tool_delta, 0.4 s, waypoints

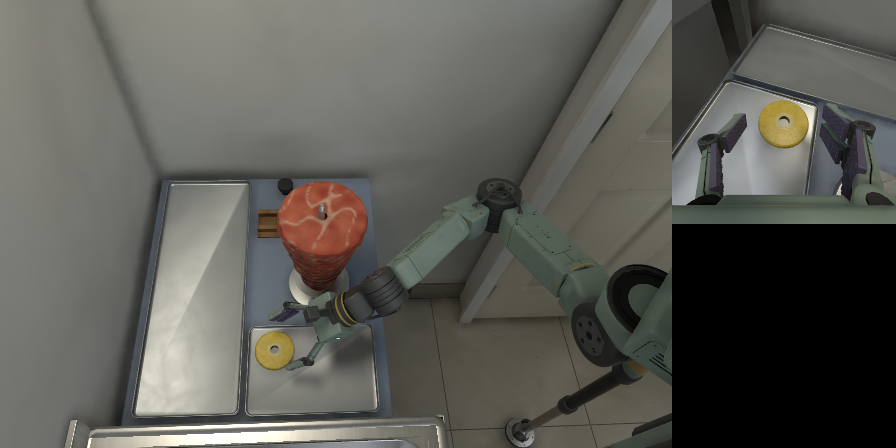R -59 1027 380, -75 64 -17, -30 -10 95, 92. Base. Camera 1089, 4 84 54, 100 -4 0

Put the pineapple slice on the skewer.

R491499538500500500500 B500500500
